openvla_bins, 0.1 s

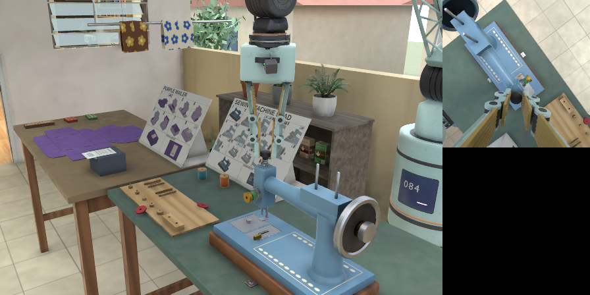R 107 -2 982, 1 95 32, -98 -5 17, 25. Base. Camera 610, -1 -95 -32

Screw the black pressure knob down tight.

128 128 128 128 156 137 17 128 128 128
